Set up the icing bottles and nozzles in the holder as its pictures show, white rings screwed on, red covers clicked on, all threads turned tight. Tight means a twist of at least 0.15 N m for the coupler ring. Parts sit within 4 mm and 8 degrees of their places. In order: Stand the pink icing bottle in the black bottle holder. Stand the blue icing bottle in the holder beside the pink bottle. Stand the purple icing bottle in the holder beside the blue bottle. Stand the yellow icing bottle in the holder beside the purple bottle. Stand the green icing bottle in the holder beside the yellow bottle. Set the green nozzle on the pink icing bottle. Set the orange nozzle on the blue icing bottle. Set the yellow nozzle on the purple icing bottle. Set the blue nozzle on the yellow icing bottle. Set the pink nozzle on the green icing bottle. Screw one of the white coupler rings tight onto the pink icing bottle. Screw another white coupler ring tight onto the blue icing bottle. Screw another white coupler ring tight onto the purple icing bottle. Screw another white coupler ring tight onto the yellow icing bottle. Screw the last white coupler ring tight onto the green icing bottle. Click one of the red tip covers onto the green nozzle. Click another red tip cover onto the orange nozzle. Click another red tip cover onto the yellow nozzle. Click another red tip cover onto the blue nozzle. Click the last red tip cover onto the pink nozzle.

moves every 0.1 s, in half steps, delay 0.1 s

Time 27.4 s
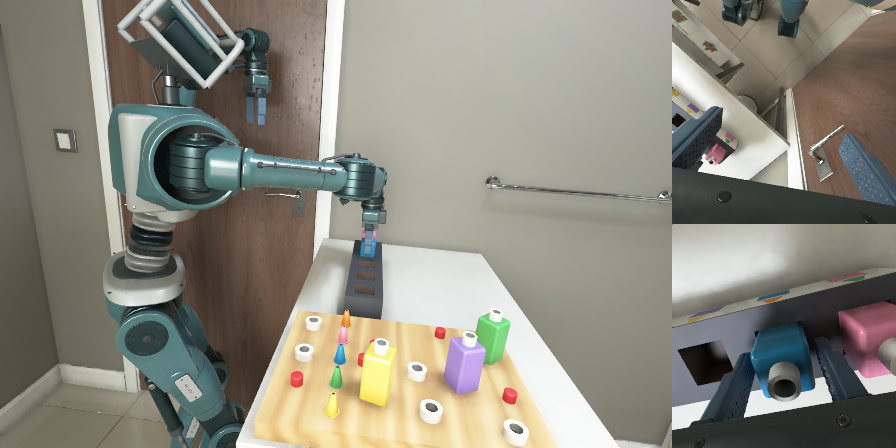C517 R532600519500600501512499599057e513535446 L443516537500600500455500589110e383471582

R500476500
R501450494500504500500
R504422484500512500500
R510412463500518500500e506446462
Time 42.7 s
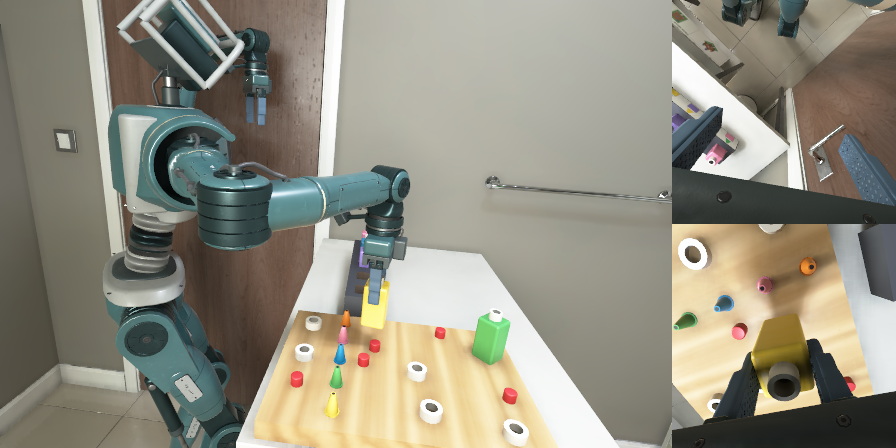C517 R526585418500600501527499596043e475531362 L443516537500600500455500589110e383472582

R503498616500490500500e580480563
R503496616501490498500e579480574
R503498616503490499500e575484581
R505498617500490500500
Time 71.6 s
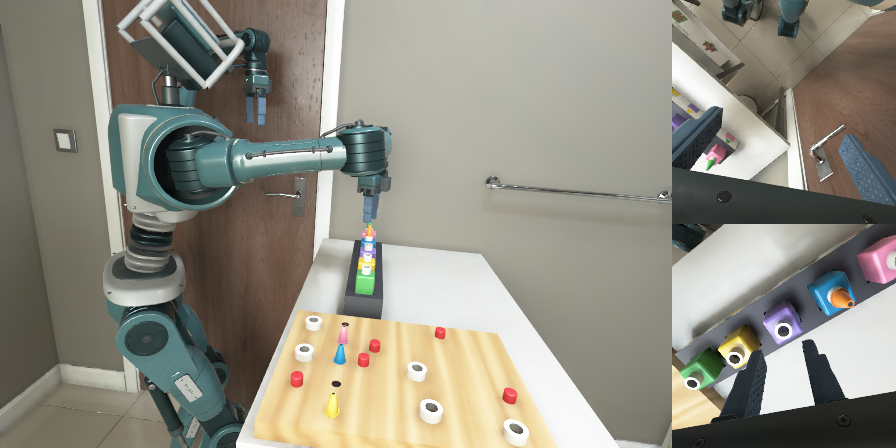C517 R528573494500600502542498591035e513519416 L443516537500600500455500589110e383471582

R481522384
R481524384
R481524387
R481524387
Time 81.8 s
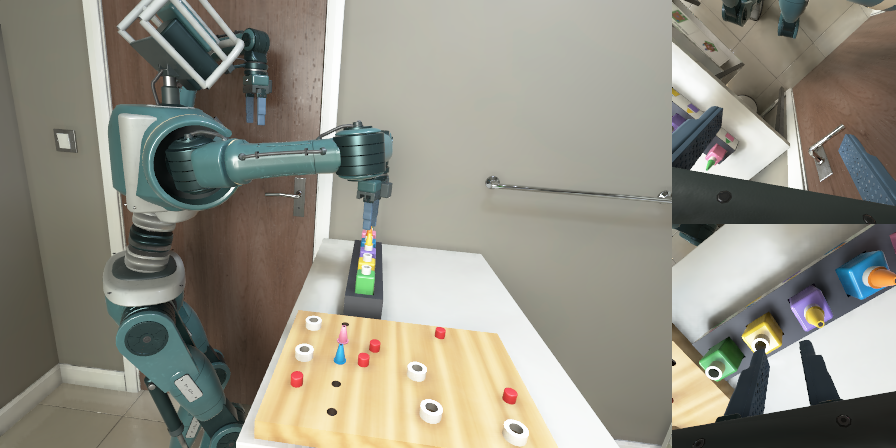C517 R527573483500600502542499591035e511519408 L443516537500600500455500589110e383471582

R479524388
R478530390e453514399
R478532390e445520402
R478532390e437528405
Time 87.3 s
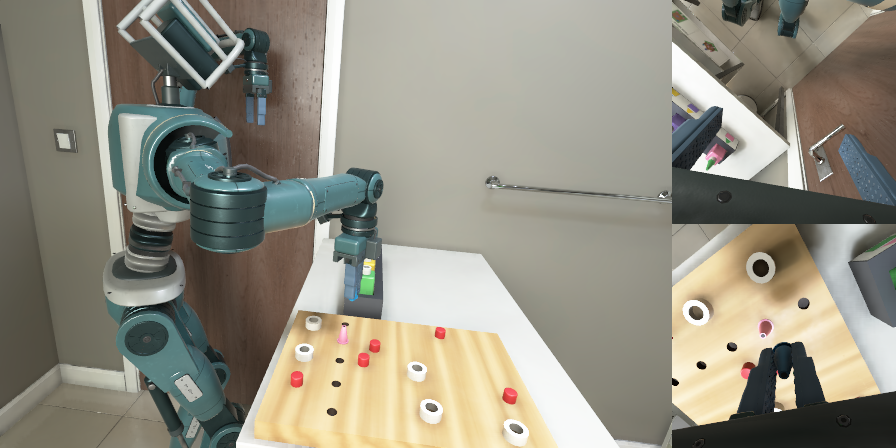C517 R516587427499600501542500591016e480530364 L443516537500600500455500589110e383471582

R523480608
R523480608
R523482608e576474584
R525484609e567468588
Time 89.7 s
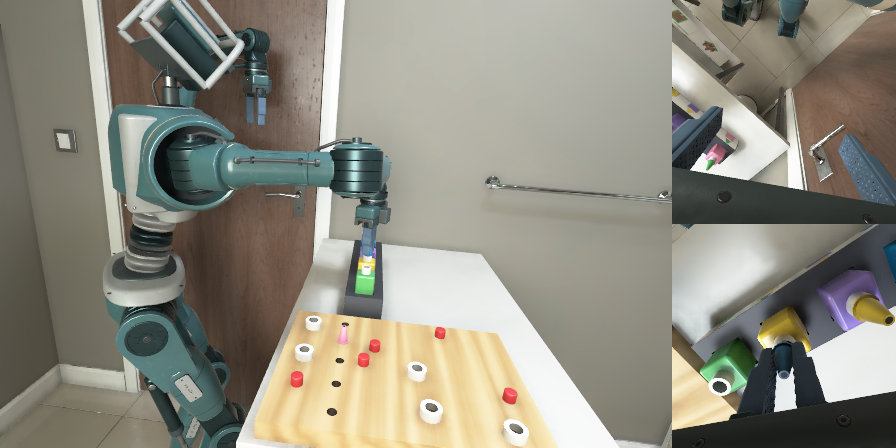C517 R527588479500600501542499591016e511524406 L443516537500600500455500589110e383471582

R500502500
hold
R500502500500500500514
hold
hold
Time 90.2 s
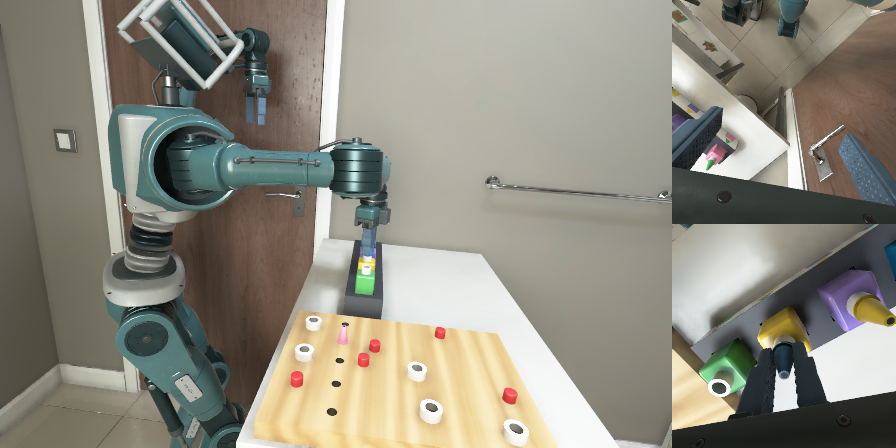C517 R527588479500600501542499591027e511525406 L443516537500600500455500589110e383471582

hold
R500496500
R500484500
R500468500
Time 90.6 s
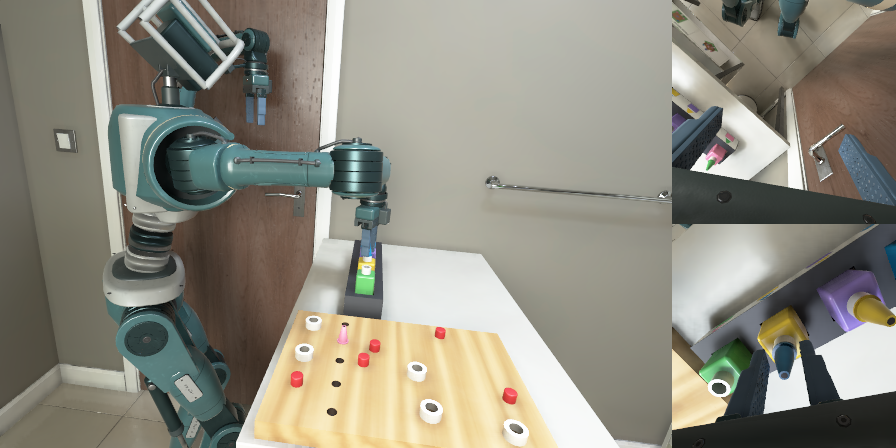C517 R527588479500600501542499591030e511524406 L443516537500600500455500589110e383471582

R497446492
R494432477
R487448446
R481476418
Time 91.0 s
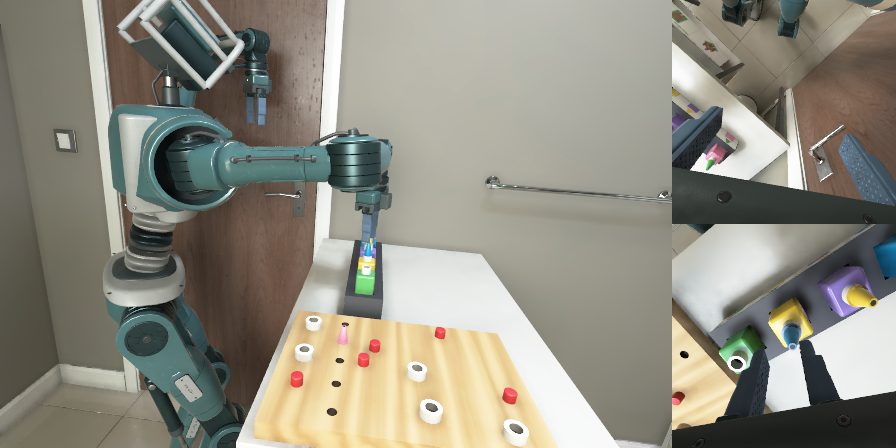C517 R526576474500600501542499591030e508520400 L442516538500600500455500589110e383471582

R477506405e454506409
R476524402500500500505
R476536402
R478542403
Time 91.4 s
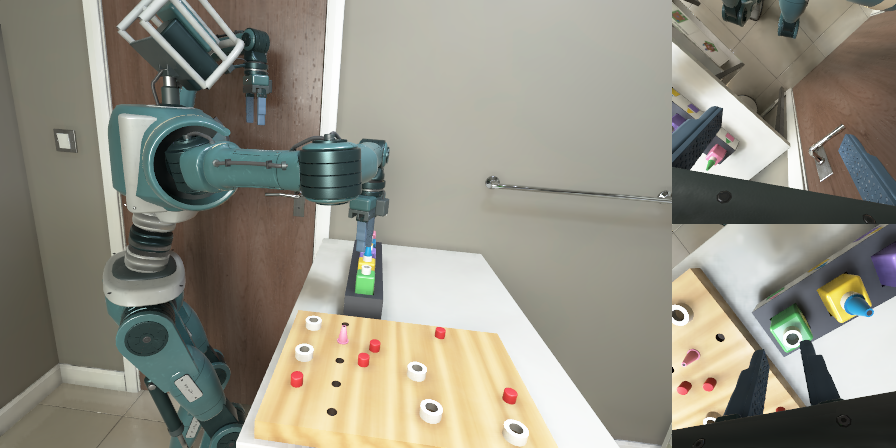C517 R521579453500600501542499591035e497524381 L443516537500600500455500589110e383471582

R477544405
R477544405
R477544405
R476544407
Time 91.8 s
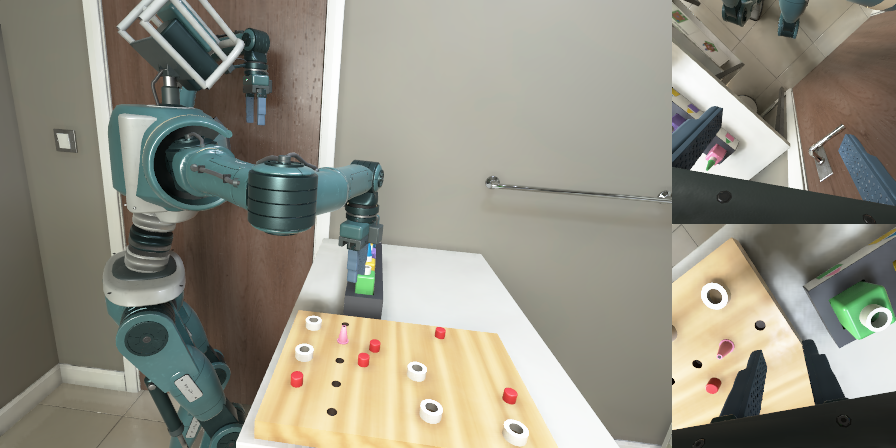C517 R516589433500600502542498591035e481530366 L443516537500600500455500589110e383471582

R477546409
R479546417
R486540444
R492530467
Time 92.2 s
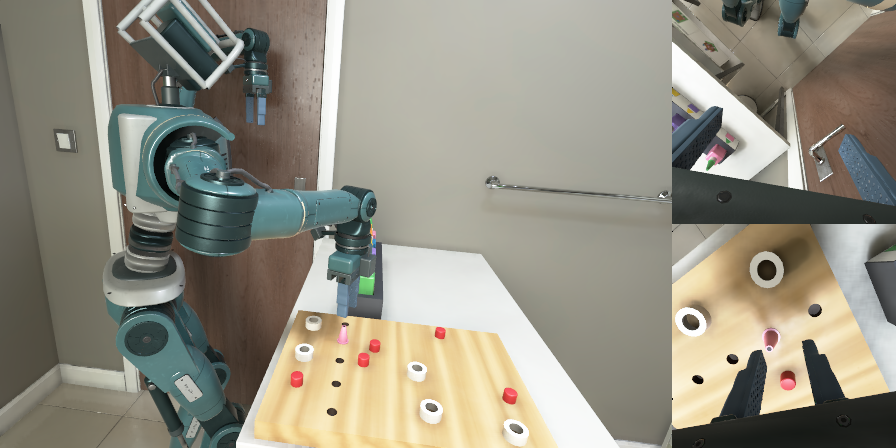C517 R512598417500600502542498591035e466533357 L442516537500600500455500589110e383471582

R497516485
hold
hold
hold
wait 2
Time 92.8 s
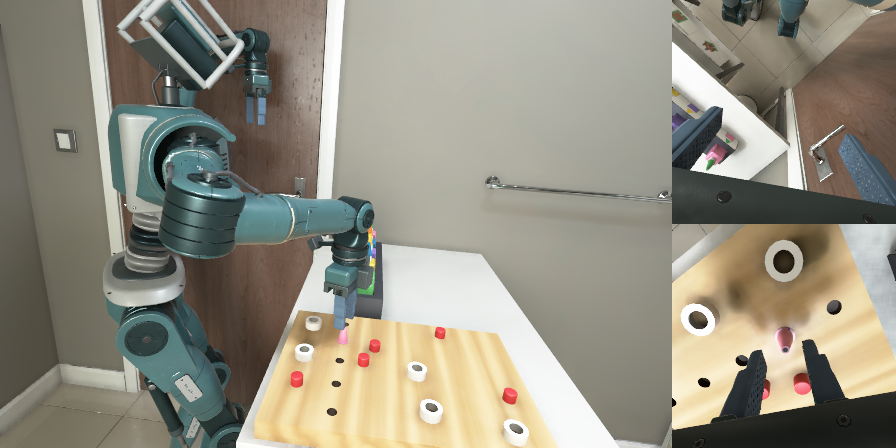C517 R512600415500600502542498591035e464533357 L443516537500600500455500589110e383471582

R501500503
hold
hold
hold
R500520500
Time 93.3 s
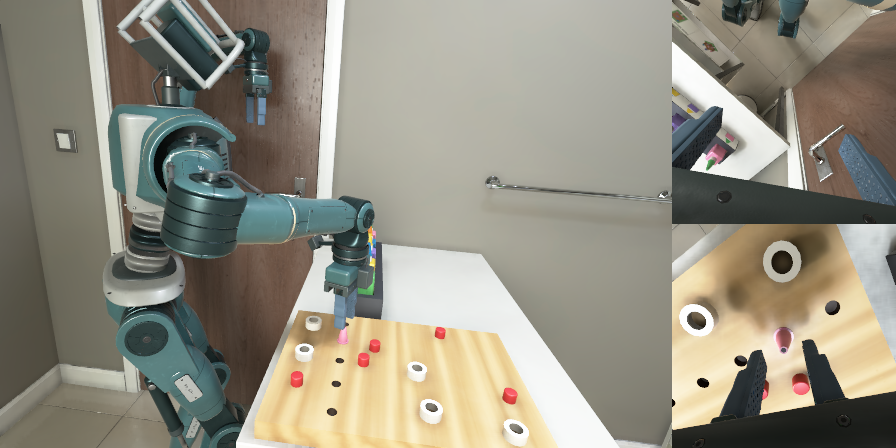C517 R512600415500600502542498591035e465533357 L443516537500600500455500589110e383471582

R500540500
R500548500
R500540500
R500524500
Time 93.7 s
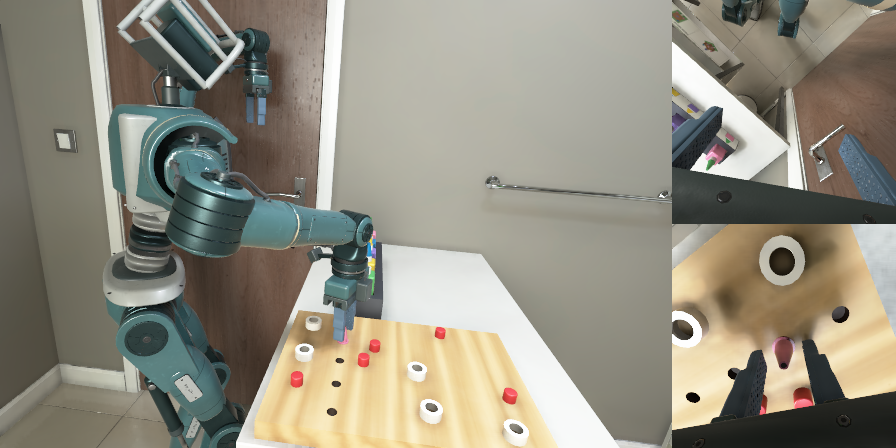C517 R512609415500600501543499590035e467533358 L443516537500600500455500589110e383471582

hold
hold
R500498500501500503475
hold
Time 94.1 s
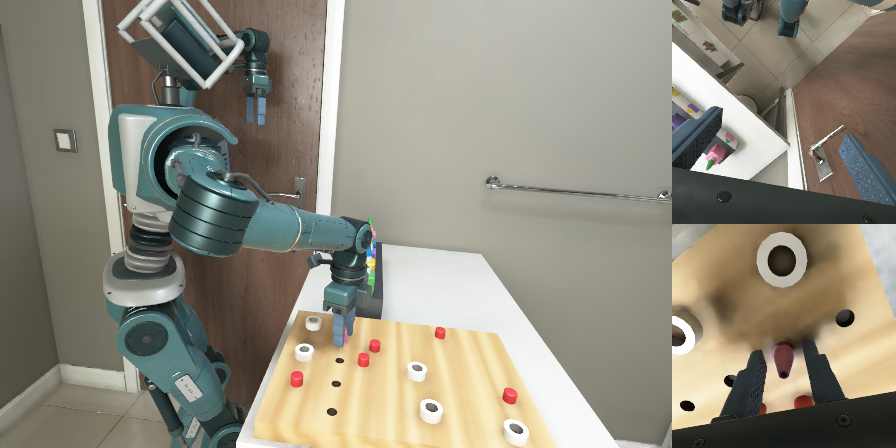C517 R512610415500600502543499590033e467532358 L443516537500600500455500589110e383471582

R500500500500500500500
hold
hold
hold
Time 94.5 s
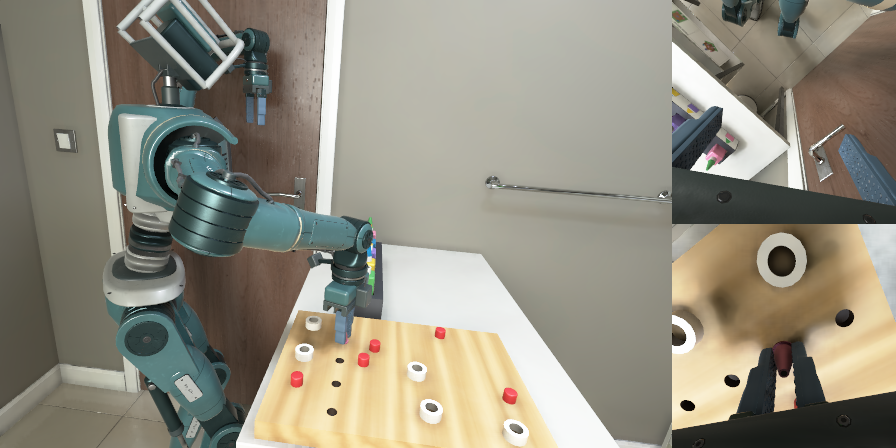C517 R512610415500600502543499590016e467532358 L443516537500600500455500589110e383471582

R500500500500500500493
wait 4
R500490500
R502478501
R504462513
R510452530
R516444556
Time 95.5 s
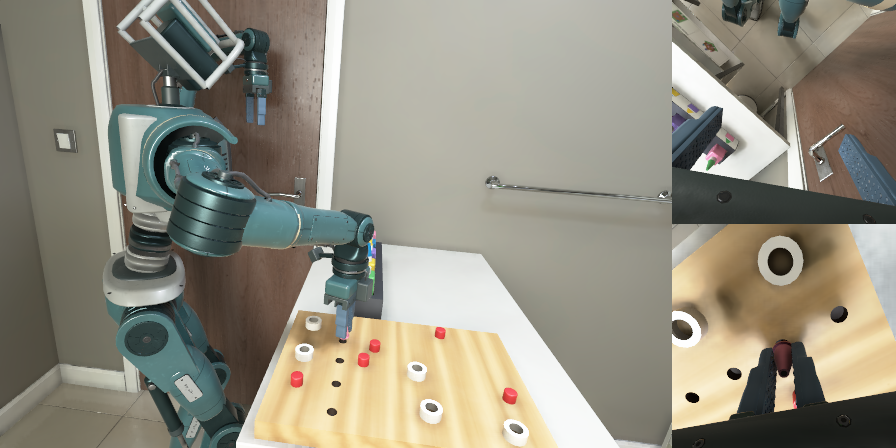C517 R512604417500600502543498590016e468532358 L442516537500600500455500589110e383471582

R523440577
R529440589
R529444593e584478556 Le500500500
R528450595e582470564
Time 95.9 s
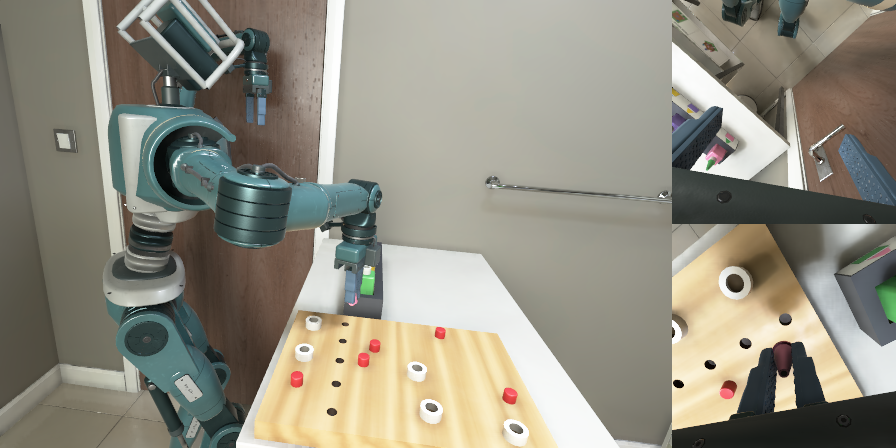C517 R517592433499600501542499591016e484530368 L443516537500600500455500589110e383471582

R530454594
R529466593
R527478588501500498500
R517498563
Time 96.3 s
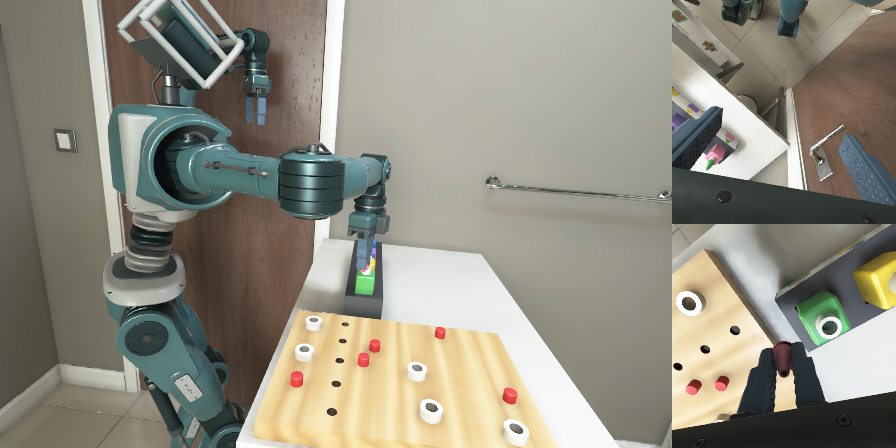C517 R522583450499600501542499591016e496525380 L443516537500600500455500589110e383471582

R509514534
R505514512
hold
R500502500
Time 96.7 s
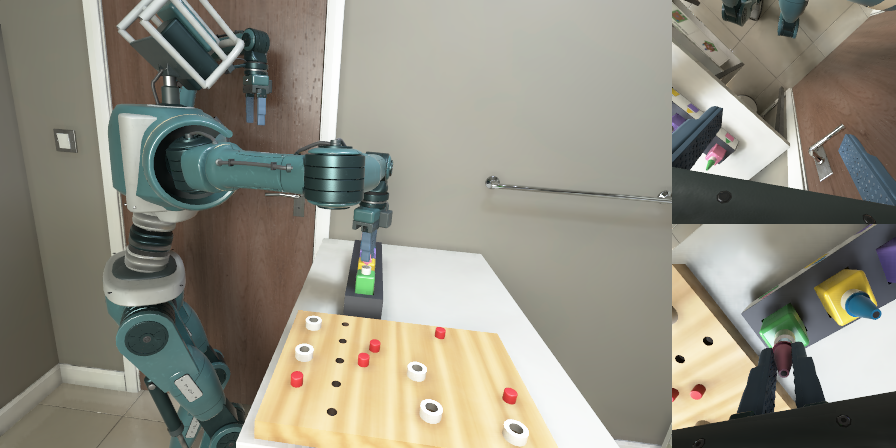C517 R525584459500600501543499591016e502524387 L443516537500600500455500589110e383471582

hold
R500500500
hold
R500502500
R500510500
R500516500
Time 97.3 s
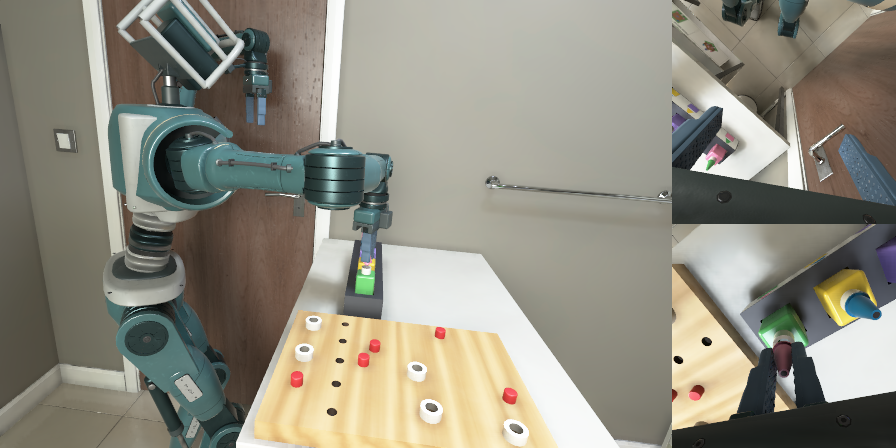C517 R525585460500600501542499591016e502525387 L442516537500600500455500589110e383471582

R502518501499500502500
R500514500
hold
hold
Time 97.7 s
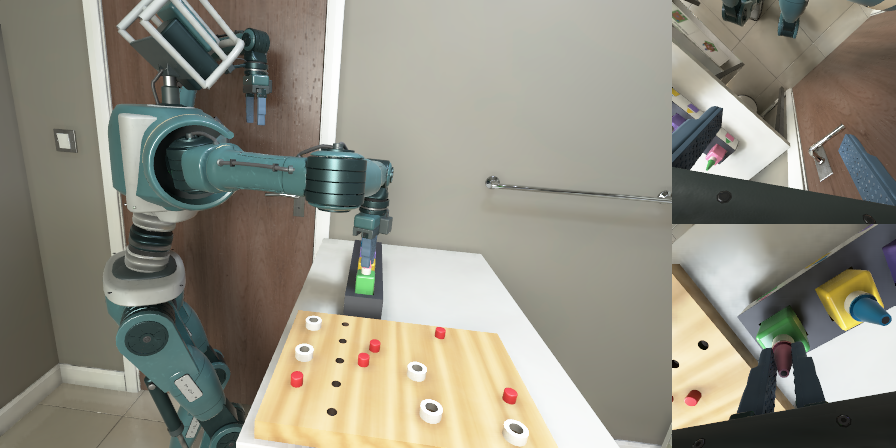C517 R525588460499600501542499591016e503526388 L443516537500600500455500589110e383471582

hold
R500502500500500500514
hold
hold
hold
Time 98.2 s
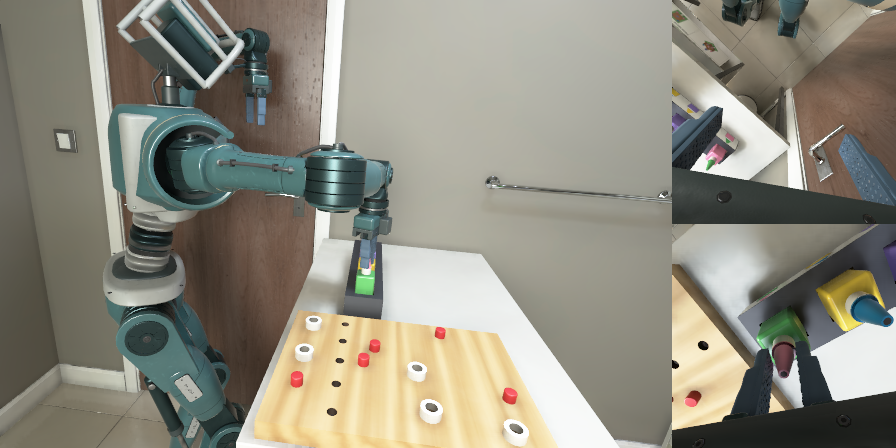C517 R525588460499600501542499591030e503526388 L443516537500600500455500589110e383471582

R500496500
R500484500500496500500
R499470497500492500500
R493454492500486500500
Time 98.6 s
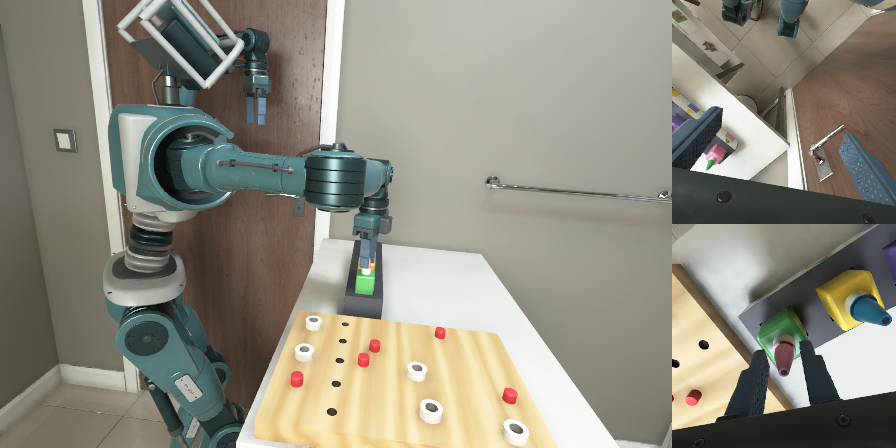C517 R525586460499600501541499591030e502525387 L443516537500600500455500589110e383471582

R483444480500482500500
R464460457500478500500
R448484435500474500500
R438508423500474500500
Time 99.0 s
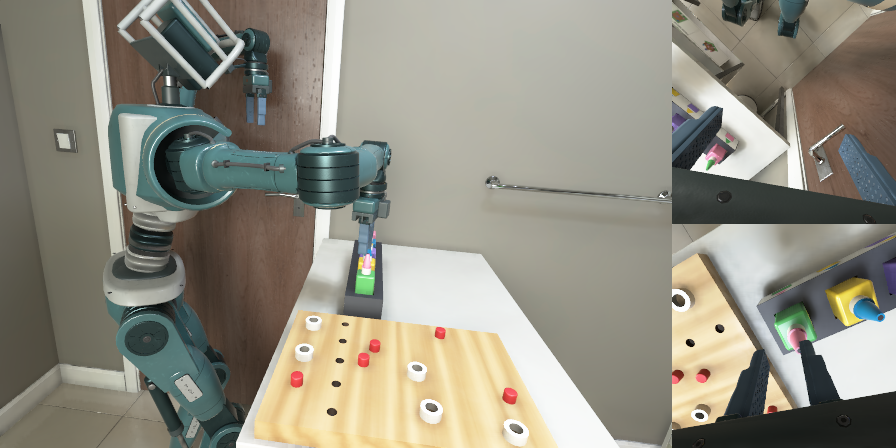C517 R520577453500600501527499596030e496524379 L443516538500600500455500589110e383471582

R435520424500474500518
R435532424500472500500
R436538427499472502500
R441550431499474502500
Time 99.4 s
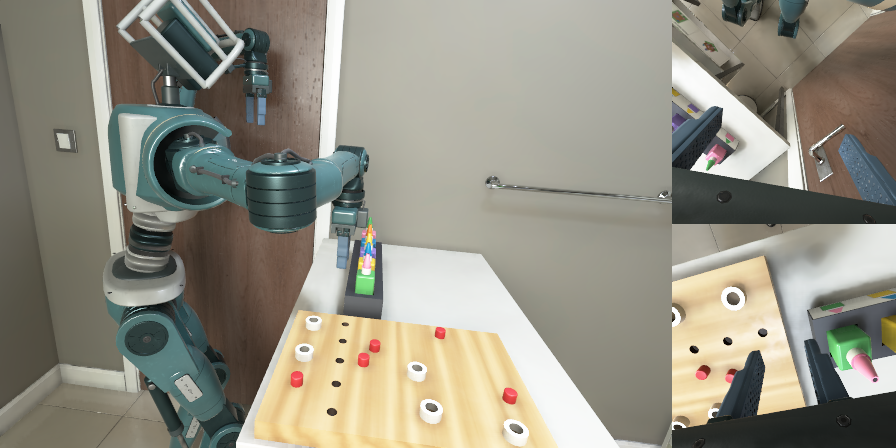C517 R508581439500600502510498599043e483529367 L443516537500600500455500589110e383471582

R449562442500474500500e417524460
R465576464500474500500e447516477
R480580485500476500500e482506495
R491566495500482500500e503498504
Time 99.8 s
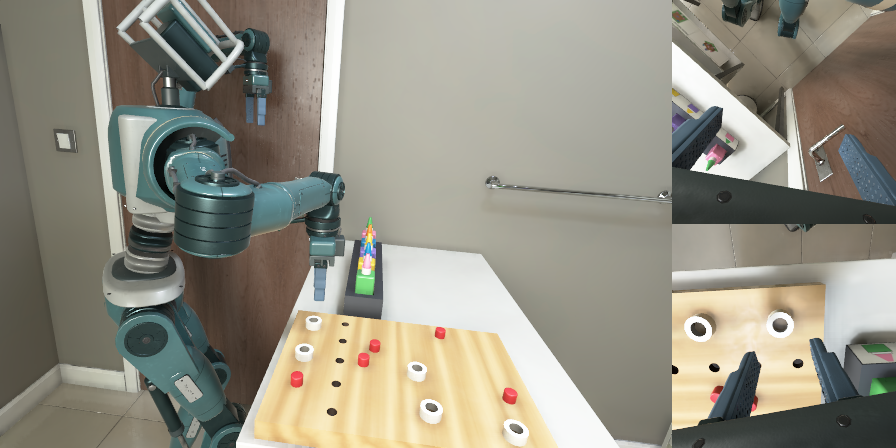C517 R497596427500600502489498599048e467533358 L442516537500600500455500589110e383472582

R496544498500488500500e504500505
R500522500
hold
hold
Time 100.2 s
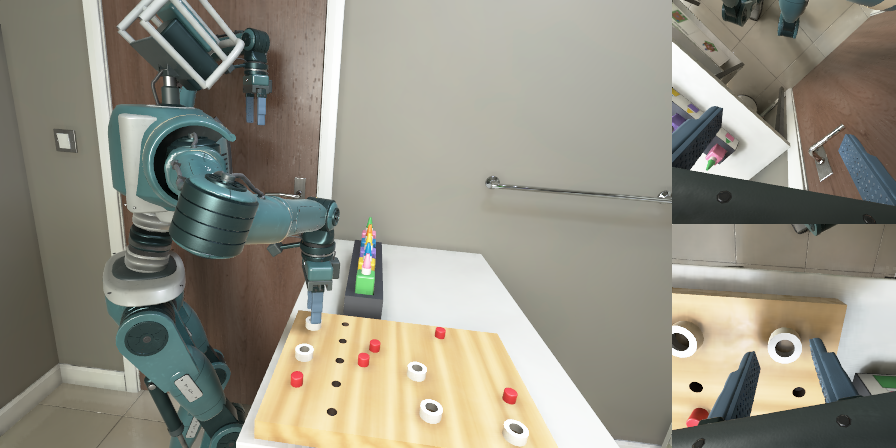C517 R496604427500600502481498598048e468533358 L442516537500600500455500589110e383471582

hold
R499512502
R499524502
R498528499497500501500
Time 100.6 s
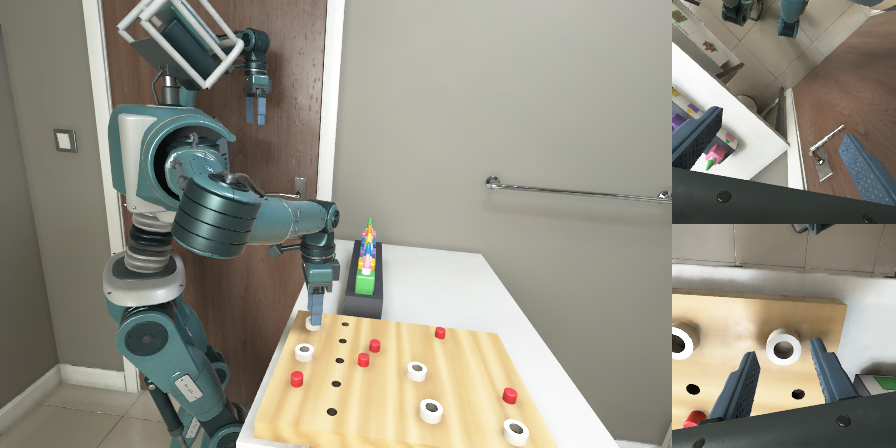C517 R496607427500600502481498598048e469533359 L442516537500600500455500589110e383471582

R498522499
R500514500
hold
hold
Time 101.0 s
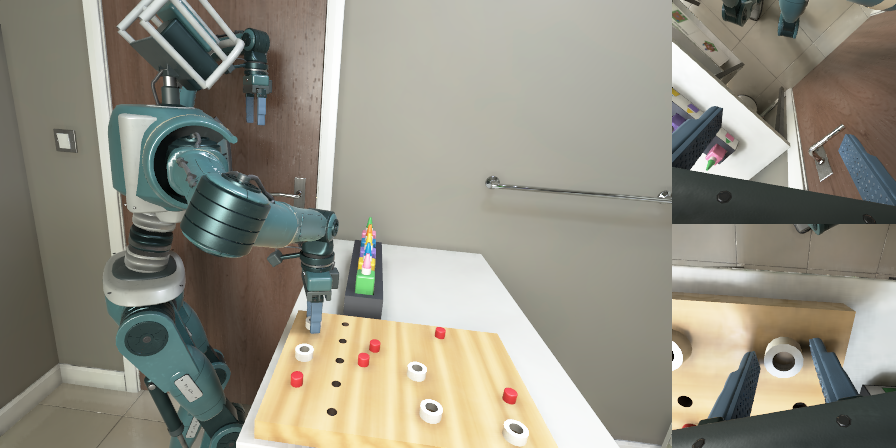C517 R496610427499600501481499598048e471533359 L443516537500600500455500589110e383471582

R500500500500500500478
hold
hold
hold
hold
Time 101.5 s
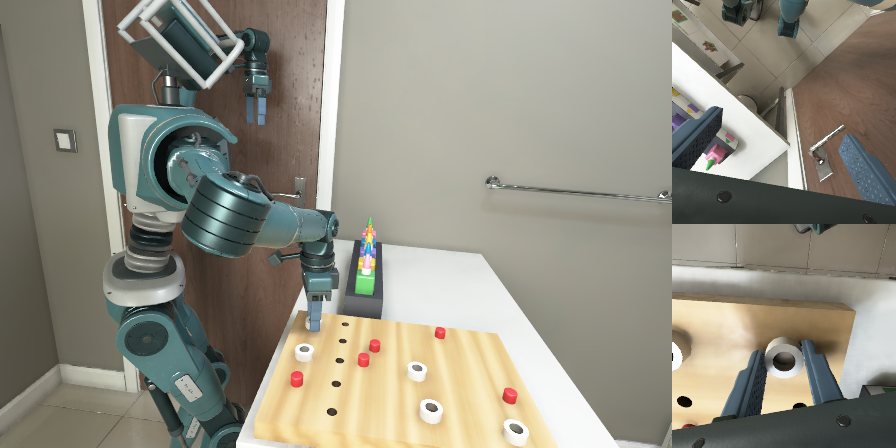C517 R496610427499600501481499598033e471533359 L443516537500600500455500589110e383471582

hold
R500498500500500500493
hold
R500500500
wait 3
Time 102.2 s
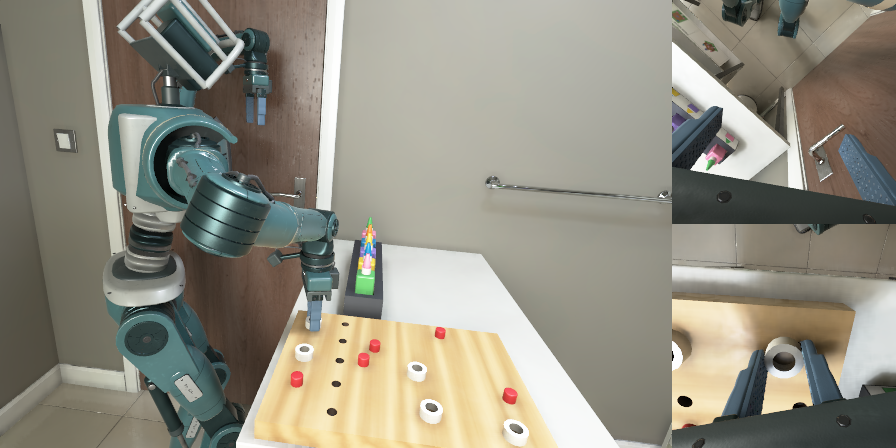C517 R496610427499600501481499598033e471533359 L443516537500600500455500589110e383471582

hold
R500484500500498500500
R502462501500494500500
R507434508500490500500
R514416521500488500500
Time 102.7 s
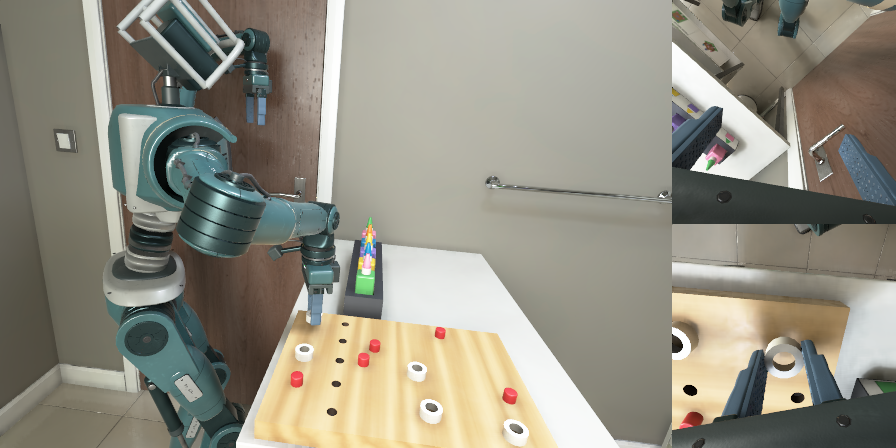C517 R497605427500600501479499598033e469533359 L443516537500600500455500589110e383471582

R521416547500486500500
R529426571500484500500
R535444590500484500500
R534460601500484500500e603466580
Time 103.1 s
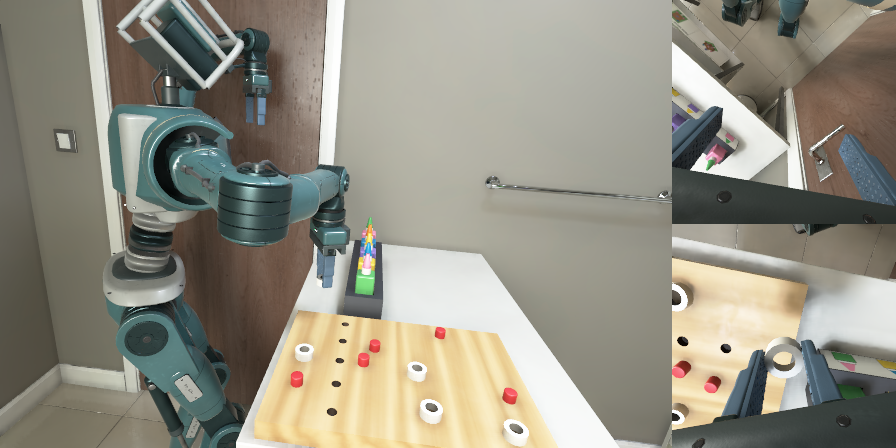C517 R502587441500600501467499594033e484529367 L443516537500600500455500589110e383471582

R534474605500484500500e597462592
R536480606503484499500e582464598
R534484605503484499500
R534484605503484499500
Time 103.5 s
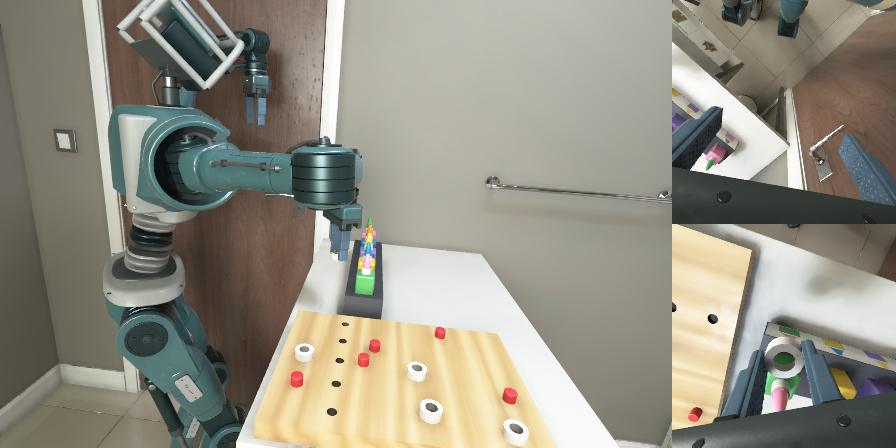C517 R509582463500600501456499590033e502522387 L443516537500600500455500589110e383472582

R533484607500484500500
R533486607500484500500
R536484606501484498500
R535484603501484498500
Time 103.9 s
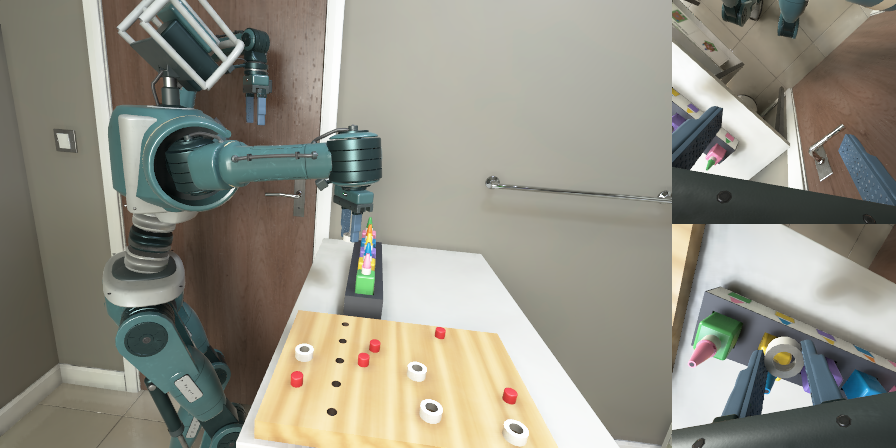C517 R516579485500600500446499584033e511519410 L443516538500600500455500589110e383472582

R534484605501484498500
R534486605501484498500
R534486605503484499500
R535486603502484501500
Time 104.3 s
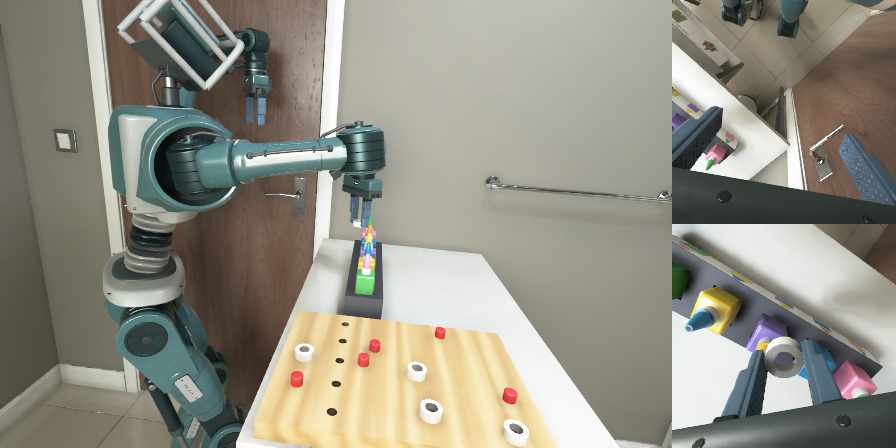C517 R523575508500600501436499577033e514518433 L443516537500600500455500589110e383472582

R535488603500484500500e485496612
R535492603501484498500
R535500603501484498500
R533512593501484498500
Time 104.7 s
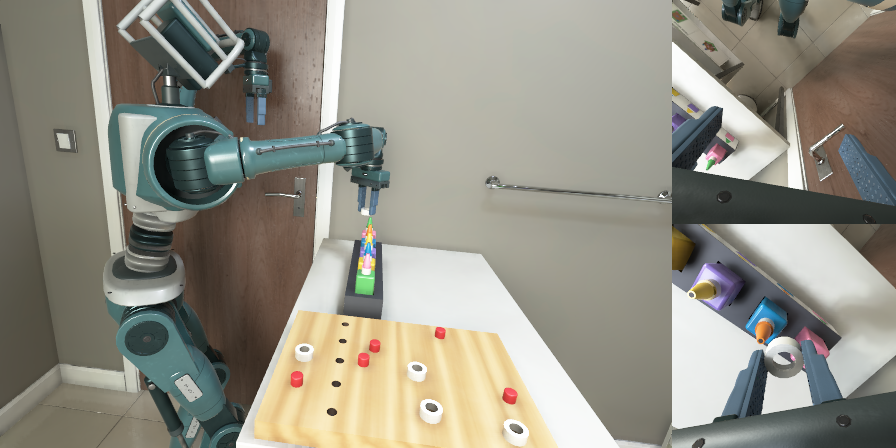C517 R529573527499600501429499570033e511518451 L443516537500600500455500589110e383471582

R523522564501488498500
R515528532501492498500
R509520509
hold
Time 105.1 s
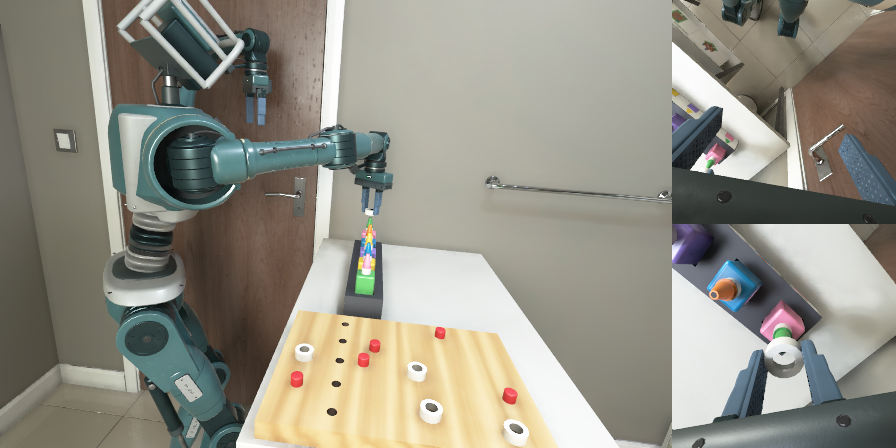C517 R533578539500600501423499564033e504523469 L442516538500600500455500589110e383471582

hold
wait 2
R501514498500496500500
R501530498500490500500
R501546498498486499500
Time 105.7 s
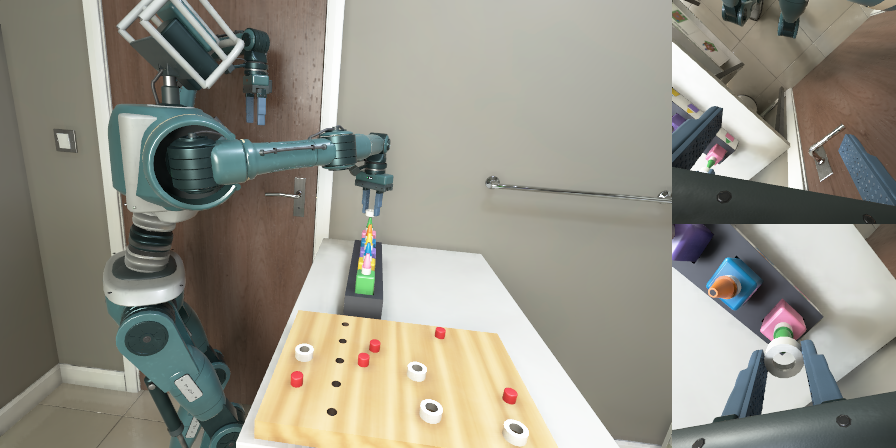C517 R534580539500600502422499563033e504525469 L442516537500600500455500589110e383471582

R500548500498486499500
R500540500500488500500
R500526500500500500500
R500514500500542500500
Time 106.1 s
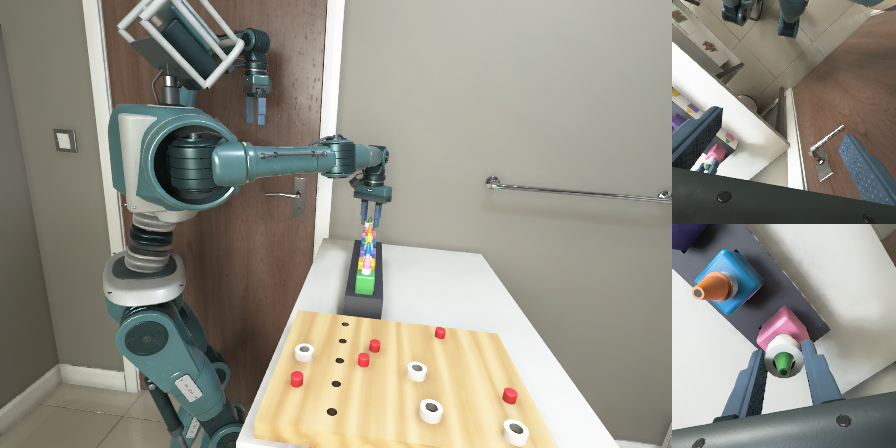C517 R534589539500600501417500556033e504529470 L443516538500600500455500589110e383471582

R500504500500586500500
R500504500502610501500
R500504500500614500500
R500504500500614500500
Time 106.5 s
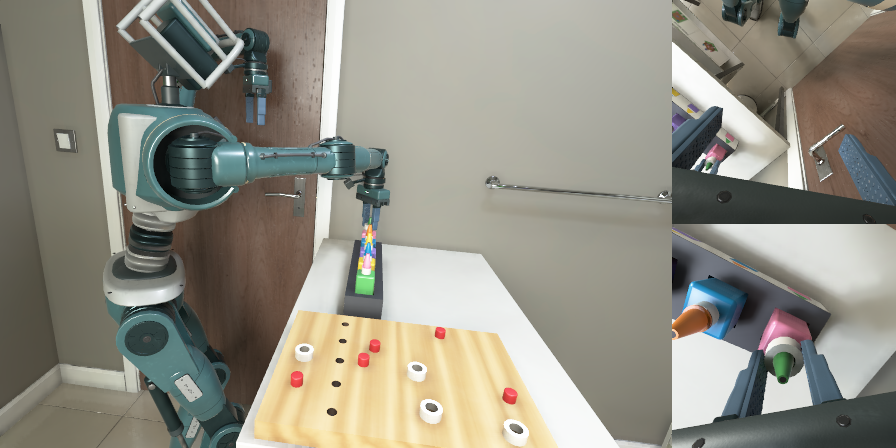C517 R534589539500600501454499589033e504529470 L442516537500600500455500589110e383471582

R500504500501614498500
R500504500501616498500
R500504500500616500500
R500504500502616501500
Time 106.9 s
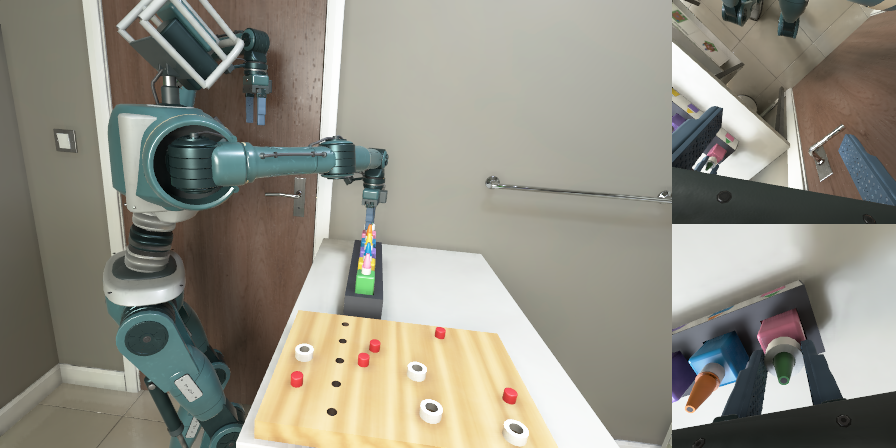C517 R534589539500600501543499590033e504529470 L442516537500600500455500589110e383471582

R500504500500614500500
R500504500500614500500
R500504500500614500500e498492499
R500504500501614498500
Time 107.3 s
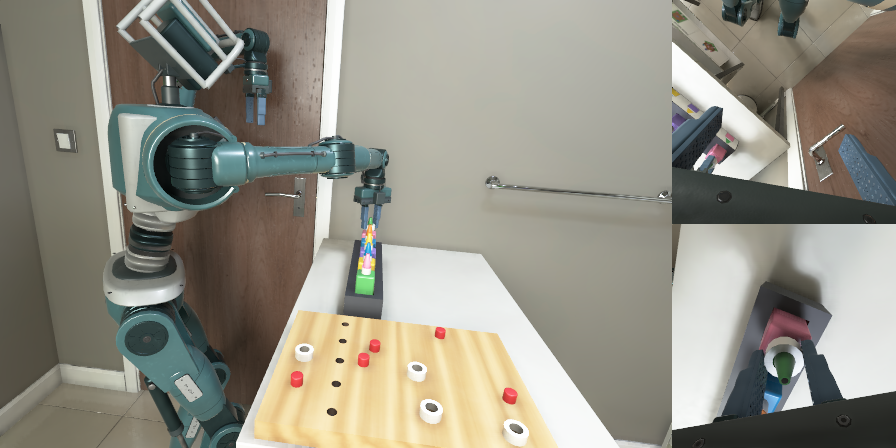C517 R534590539500600501592500540033e503529470 L442516537500600500455500589110e383471582

R500504500500616500500
R500504500500616500500
R500504500500614500500
R500504500500614500500
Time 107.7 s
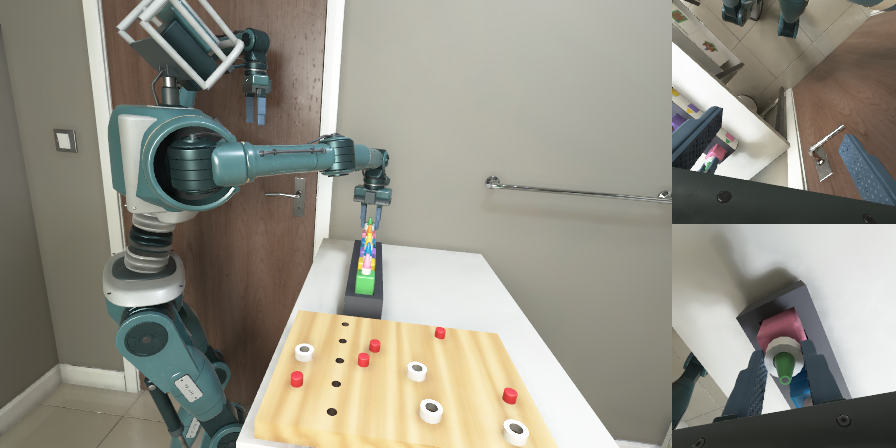C517 R534590539500600501587501450033e503527470 L442516537500600500455500589110e383472582

R500504500500616500500
R498504499500614500500
R498504499500614500500
R500504500500614500500
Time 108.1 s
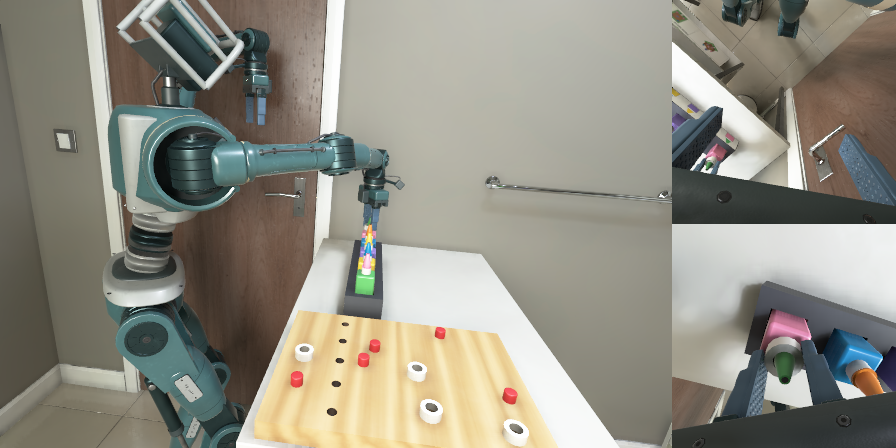C517 R534590539500600502523502403033e503526470 L442516537500600500455500589110e383472582

R500504500500616500500
R498504499500616500500
R498504499500614500500
R500504500499614502500e494488508
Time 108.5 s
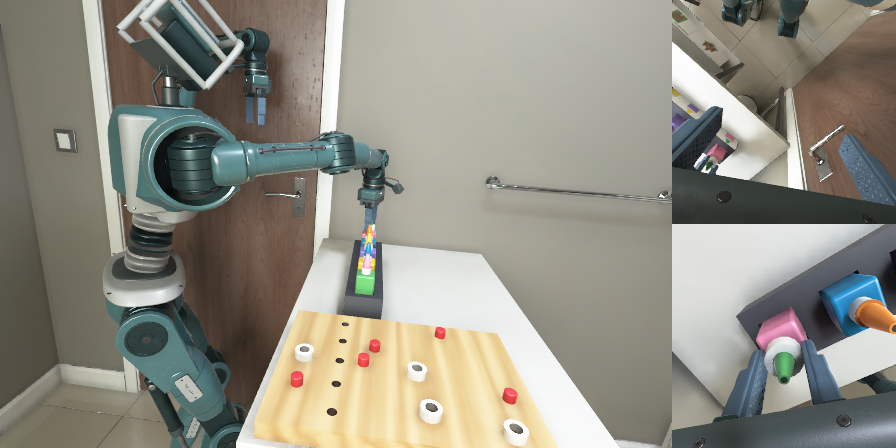C517 R534590539500600502444502417033e503525470 L442516537500600500455500589110e383472582

R499504502499616502500
R497504501500616500500
R497504501500606500500
R500504500500568500500
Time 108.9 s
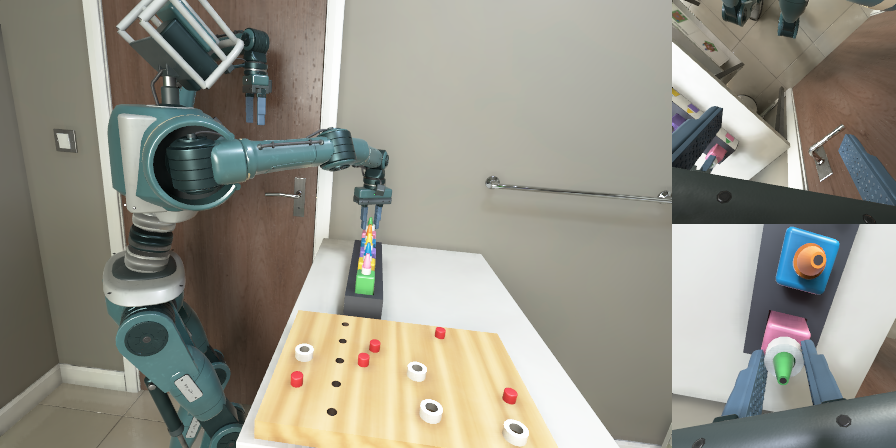C517 R534590539500600501401501485033e503523471 L442516537500600500455500589110e383471582

R499504502500528500500
hold
hold
R499504502500500500511
